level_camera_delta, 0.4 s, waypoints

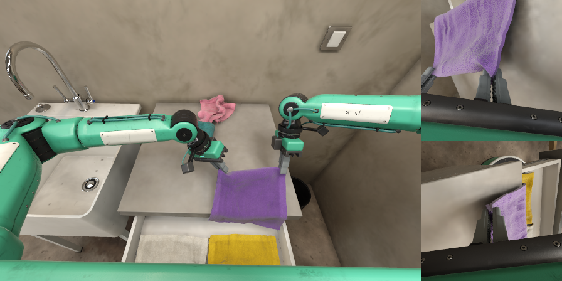R 239 510 322, 0 90 -44, -1 -44 -90, 5. L 41 508 321, 53 84 -11, -74 53 42, 4. Base. Camera 1458, 0 75 66, 100 0 0

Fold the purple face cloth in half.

R503518538498500499499 L499518537497473504496 B500500500
